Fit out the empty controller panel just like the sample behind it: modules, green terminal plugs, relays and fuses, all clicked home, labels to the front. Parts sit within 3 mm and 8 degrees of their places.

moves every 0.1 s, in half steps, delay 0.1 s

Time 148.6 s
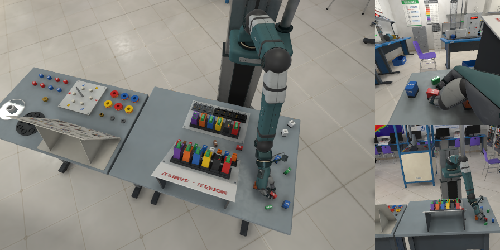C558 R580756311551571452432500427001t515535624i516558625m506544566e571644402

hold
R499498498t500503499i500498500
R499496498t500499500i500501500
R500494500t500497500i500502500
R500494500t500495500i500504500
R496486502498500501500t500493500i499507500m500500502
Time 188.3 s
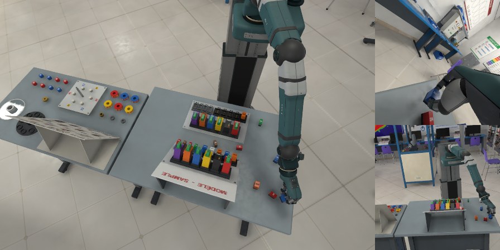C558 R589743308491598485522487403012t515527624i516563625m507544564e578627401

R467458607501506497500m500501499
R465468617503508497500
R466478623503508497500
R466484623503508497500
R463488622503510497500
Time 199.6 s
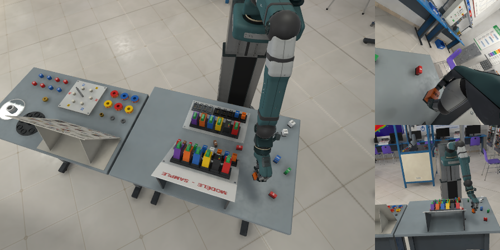C558 R561734329483598497516499401012t515527624i516564625m507545564e565606403

R473462624503512497500
R475476628503512497500
R475486628503514497500
R475492630501514497500
R476496632501514497500
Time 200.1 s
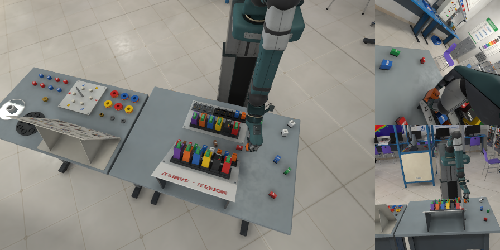C558 R555724360485599499505499400011t515527624i516563625m507545563e561586410

R475502630501516497500
R474508631503518497500
R475512630503520497500
R475520630501522497500
R477530624501524497500
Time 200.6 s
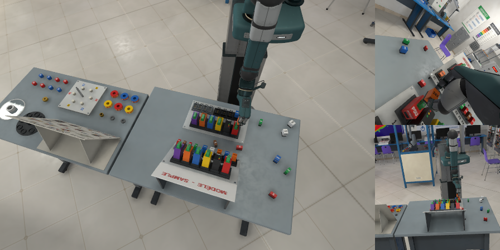C558 R550725395488599501490500400011t515527624i516563625m507545563e552585413

R480544606501522497500
R483556583499520498500
R489560553500514500500
R494556529
R497546512
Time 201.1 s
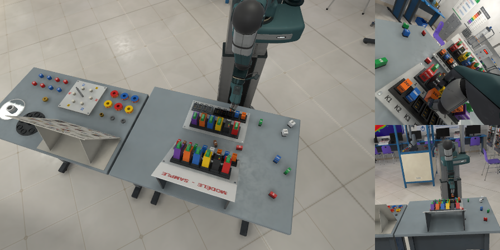C558 R545737419491600502472499404011t515527624i516563625m507545563e539606409

R497532503500502500500
R498518501
R498510501
hold
hold
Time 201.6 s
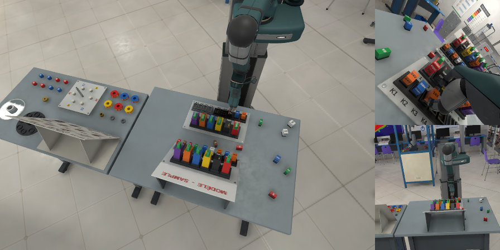C558 R545745421491600502471500404011t515527624i516563625m507545563e537615408

hold
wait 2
R501500497499502498500
R500500496
R500502496501502497500
R499504498
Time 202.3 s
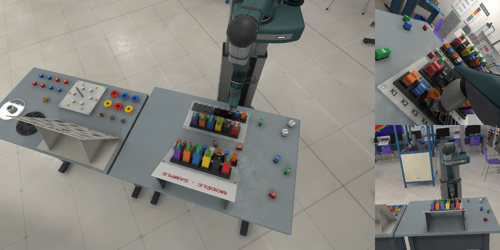C558 R545745420492600502470500405011t515527624i516563625m507545563e537615408

R500506500
R500508500
hold
hold
hold
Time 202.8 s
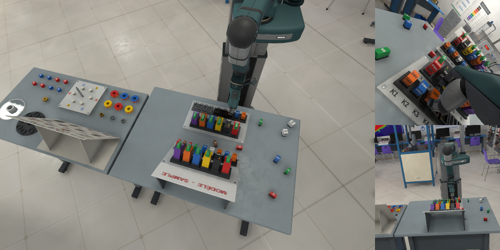C558 R545746420493600503470501405011t515527624i516563625m507545563e537616408

R498508501t504528490i504474489
R498516501t504529489i504473488
R498522501t504529489i504472488
R500526500500500500500
hold
hold
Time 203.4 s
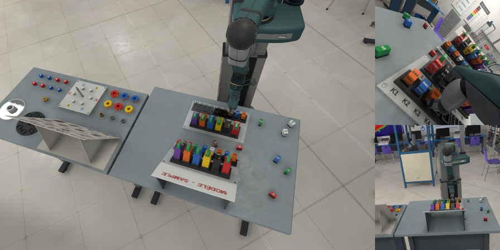C558 R545748420492600503469500405011t516528624i515563624m507545563e536618408

R500504500
R500498500
R500498500
hold
hold
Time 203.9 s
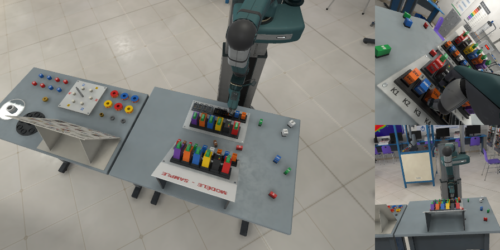C558 R545748420493600503469500405011t516528624i515563625m507545563e536618408

R500498500t501515496i503485495
R500496500t500499500i500499500
Rt500498500i500502500
R500494500t500496500i500504500
R504486500500498500500t500493500i500508500m500500502
R514478498500496500500i500508500m500500506
R536476492499486498500t500496500i500505500m500498507
